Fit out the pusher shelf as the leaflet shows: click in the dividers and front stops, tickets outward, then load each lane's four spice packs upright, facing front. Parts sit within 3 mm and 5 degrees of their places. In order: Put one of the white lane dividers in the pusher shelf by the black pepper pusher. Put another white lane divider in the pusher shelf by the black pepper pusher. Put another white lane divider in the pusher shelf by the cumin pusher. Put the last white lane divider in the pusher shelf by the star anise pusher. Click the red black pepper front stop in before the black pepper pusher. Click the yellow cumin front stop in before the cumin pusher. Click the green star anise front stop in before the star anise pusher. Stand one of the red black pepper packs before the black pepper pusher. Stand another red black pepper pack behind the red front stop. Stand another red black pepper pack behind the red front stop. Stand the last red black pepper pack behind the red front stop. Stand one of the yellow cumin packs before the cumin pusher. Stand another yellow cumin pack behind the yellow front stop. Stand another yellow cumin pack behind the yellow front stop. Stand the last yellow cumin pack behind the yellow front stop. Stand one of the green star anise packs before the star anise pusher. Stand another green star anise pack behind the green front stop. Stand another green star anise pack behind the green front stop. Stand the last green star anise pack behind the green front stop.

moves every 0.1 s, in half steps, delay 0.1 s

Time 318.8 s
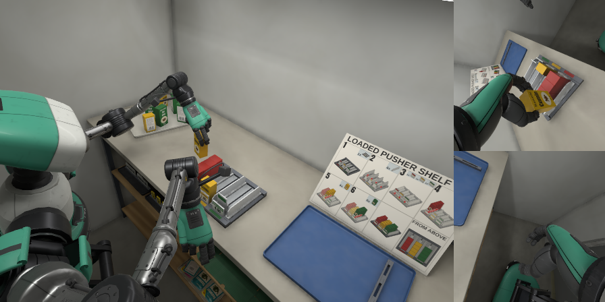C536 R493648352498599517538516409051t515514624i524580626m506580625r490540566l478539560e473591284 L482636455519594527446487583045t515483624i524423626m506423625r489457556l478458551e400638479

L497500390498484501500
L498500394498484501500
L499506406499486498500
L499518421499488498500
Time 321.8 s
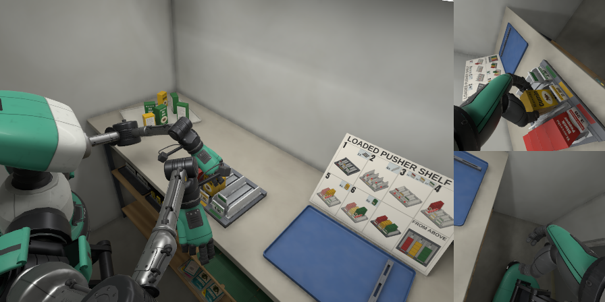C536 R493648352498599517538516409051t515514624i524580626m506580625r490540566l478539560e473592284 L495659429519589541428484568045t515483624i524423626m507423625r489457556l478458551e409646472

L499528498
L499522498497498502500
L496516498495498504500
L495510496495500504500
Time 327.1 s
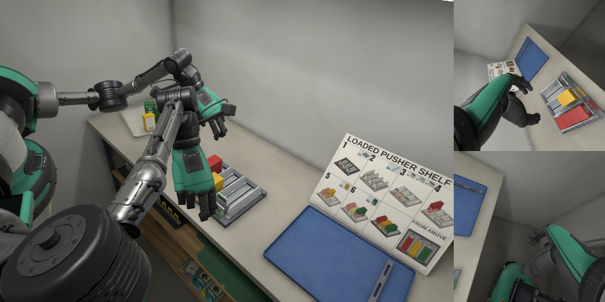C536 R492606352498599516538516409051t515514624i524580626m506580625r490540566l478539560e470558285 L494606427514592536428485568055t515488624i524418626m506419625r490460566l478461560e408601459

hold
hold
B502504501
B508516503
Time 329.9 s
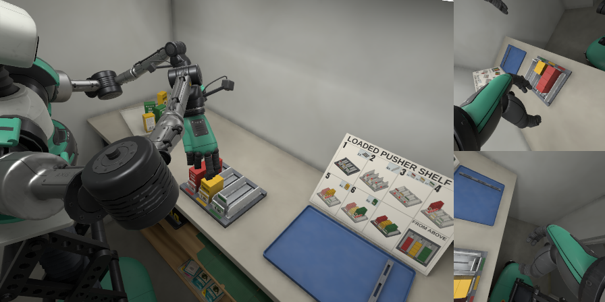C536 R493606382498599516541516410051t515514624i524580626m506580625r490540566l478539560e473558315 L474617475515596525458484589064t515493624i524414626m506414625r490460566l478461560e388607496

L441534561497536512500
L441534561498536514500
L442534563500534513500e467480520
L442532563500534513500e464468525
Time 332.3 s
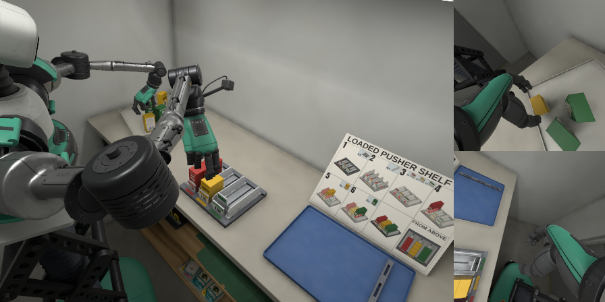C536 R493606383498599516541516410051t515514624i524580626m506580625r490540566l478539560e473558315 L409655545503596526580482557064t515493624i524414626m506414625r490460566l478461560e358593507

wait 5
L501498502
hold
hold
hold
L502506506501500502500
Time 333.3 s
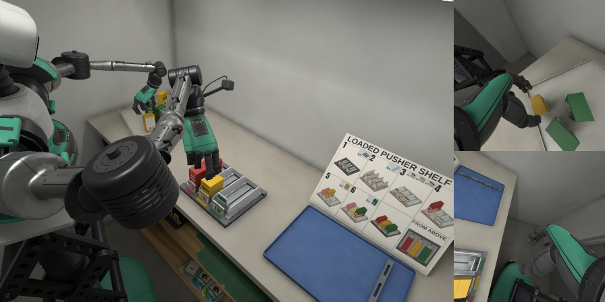C536 R493606383498599516541516410051t515514624i524580626m506580625r490540566l478539560e473558315 L409655545503596526580482557064t515493624i524414626m506414625r490460566l478461560e358593507

L504514512
L503526510
L501534504
L500536500
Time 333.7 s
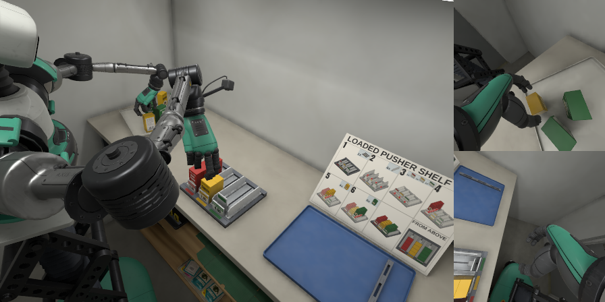C536 R493606383498599516542516410051t515514624i524580626m506580625r490540566l478539560e473558315 L410659547502596527580482557064t515493624i524414626m506414625r490460566l478461560e360594507

L499532498
L499524498
L500518500
L500512500
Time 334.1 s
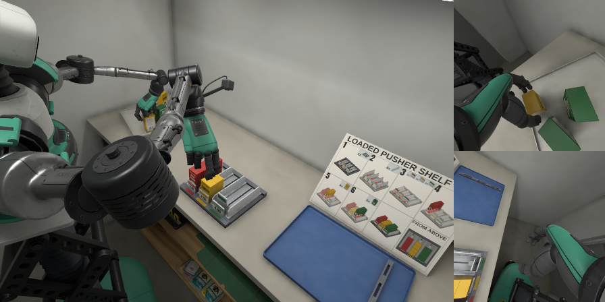C536 R493606383498599516542516410051t515514624i524580626m506580625r490540566l478539560e473558315 L410666547502596527580482557064t515493624i524414626m506414625r490460566l478461560e362597507

R500500500 L500506500
hold
L500500500
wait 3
Lt500495500i500504500m500505500
hold
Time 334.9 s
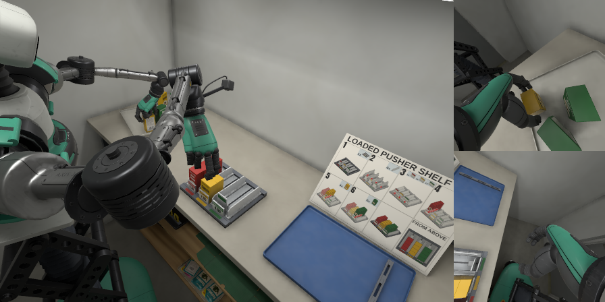C536 R493606383498599516541516410051t515514624i524580626m506580625r490540566l478539560e473558315 L410667547502596527580482557064t515493624i524414626m506414625r490460566l478461560e362597506

Lt500495500m500505500
Lt500496500i500505500m500505500
Lt500496500m500505500
Lt500496500i500505500m500505500
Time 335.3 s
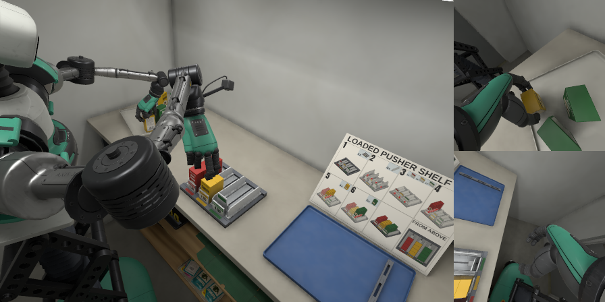C536 R493606383498599516541516410051t515514624i524580626m506580625r490540566l478539560e473558315 L410667547502596527580482557054t515487624i524418626m506419625r490460566l478461560e362597506

Lt500501500i500505500m500499500
Li500506500
Lt501485498i499507499m500507498r500500499l501500499
Lt502467493i498513497m500516496r500500497l501500497
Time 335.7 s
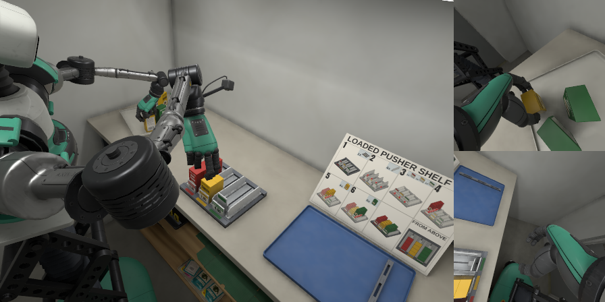C536 R493606383498599516542516410051t515514624i524580626m506580625r490540566l478539560e473558315 L410667547502596527580482557052t515488625i524423626m506420625r490460566l478461560e362597506

Lt504455486i498519495m499521494
Li498520495r500500497
Lt504457485i498523494m499522493r500500497l501499497
hold
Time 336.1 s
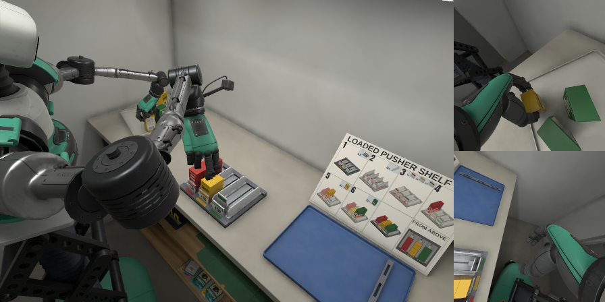C536 R493606383498599516541516410051t515514624i524580626m506580625r490540566l478539560e473558315 L410667547502596527580482557045t515484624i524423625m506423625r490460563l479461557e362597506

Lr500500497
Lr500499497l500500498
L500496500
L500488500r500499497l500500498
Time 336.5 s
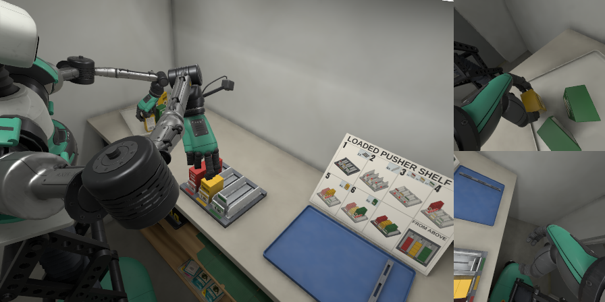C536 R493606383498599516541516410051t515514624i524580626m506580625r490540566l478539560e473558315 L410667547502596527580482557045t515483624i524423625m506423625r490460560l479460554e362597506

L500470500
L500446500
L500430500r500499499l500499499
L500424500
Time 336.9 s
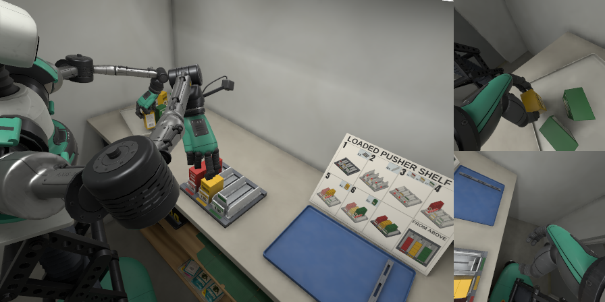C536 R493606383498599516541516410051t515514624i524580626m506580625r490540566l478539560e473558315 L410661547502596527580482557045t515483624i524423625m506423625r490459557l479460552e361595507

L500428500e496472505
L500436500r500499499l500499499e495466504
L500446500e501462504
L500458500e502464503
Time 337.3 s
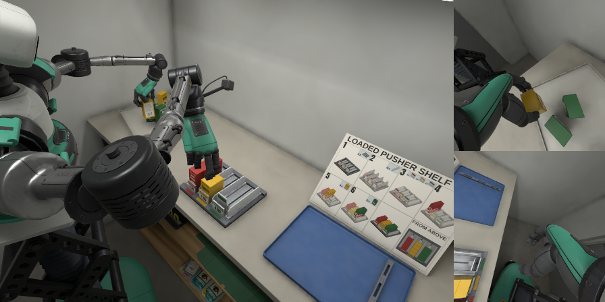C536 R493606383498599516541516410051t515514624i524580626m506580625r490540566l478539560e473558315 L410645547503596527580482557045t515483624i524423625m506423625r490458556l478459551e359589508

L500472500e501474502
L500484500e500484500
L500490500
L500494500
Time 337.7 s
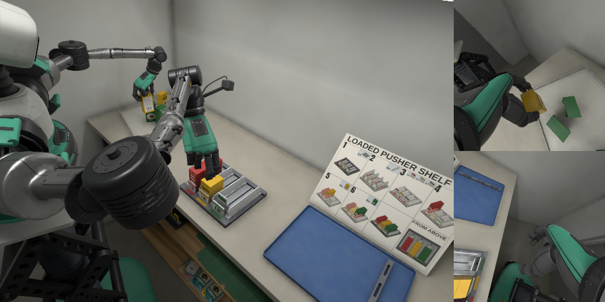C536 R493606383498599516541516410051t515514624i524580626m506580625r490540566l478539560e473558315 L410639547502596527580482557045t515483624i524423625m506423625r490458556l478458551e359583508

hold
hold
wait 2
L515498476500490500500
L533498450500480500500e520496500
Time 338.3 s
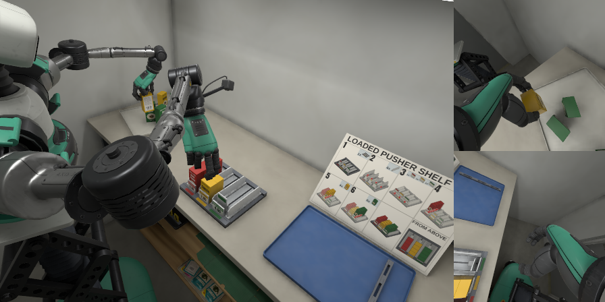C536 R493606383498599516541516410051t515514624i524580626m506580625r490540566l478539560e473558315 L410638547502596527580482557045t515483624i524423625m506423625r490458556l478458551e359583508

L549498428500472500500e526496498
L557496415500468500500e533500498
L561494407500466500500e535502496
L561496407500464500500e535504494
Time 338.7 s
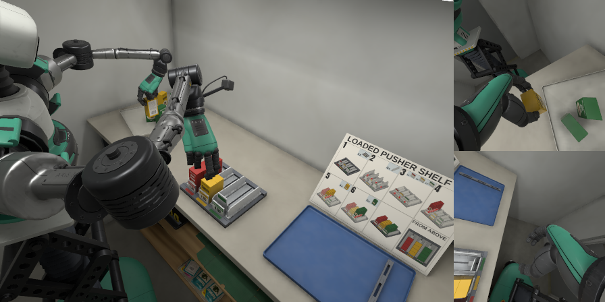C536 R493606383498599516541516410051t515514624i524580626m506580625r490540566l478539560e473558315 L419638533497596527568482571045t515483624i524423625m506423625r490458556l478458551e364583508

L559498409497464500500e535506494
L559496409497464500500e534502492
L558500407500464500500e534508492
L559494406499464498500e536502491
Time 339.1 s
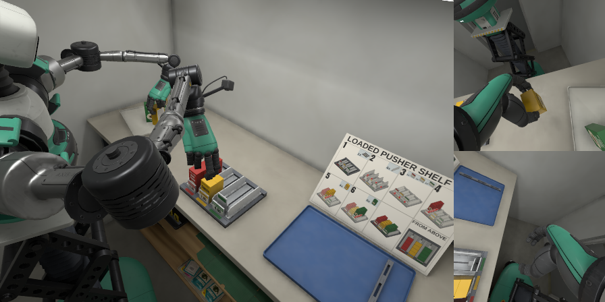C536 R493606383498599516541516410051t515514624i524580626m506580625r490540566l478539560e473559315 L432637513489596525546482587045t515483624i524423625m506423625r490458556l478458551e372584506

L558498404499464498500
L557496405499464498500
L557496405499466498500
L555496407499466498500e539500486
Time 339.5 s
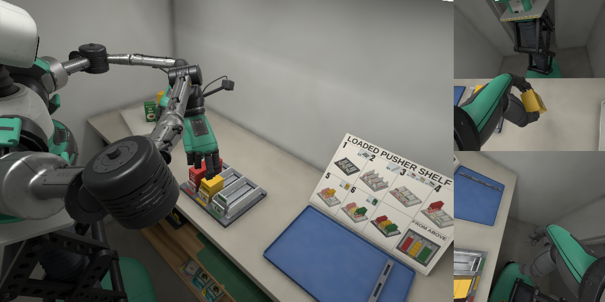C536 R493606383498599516541516410051t515514624i524580626m506580625r490540566l478539560e473558315 L445636493483596522522482596045t515483624i524423625m506423625r490458556l478458551e380585504

L555496407499464498500e538498484
L554496405499464498500e535500484
L554496402499464498500e536504481
L553498403499464498500e537502480
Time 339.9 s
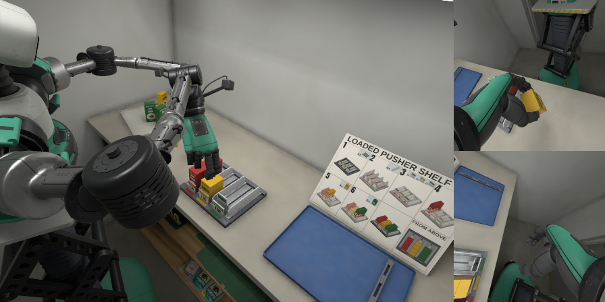C536 R493606383498599516541516410051t515514624i524580626m506580625r490540566l478539560e473558315 L457636472478596517496482598045t515483624i524423625m506423625r490458556l478458551e388584501

L554496405499464498500t503458485m500522493r499499500e538498477
L551498404499464498500e541498474
L551496404500464497500e540496473
L548498404500464497500e540496470
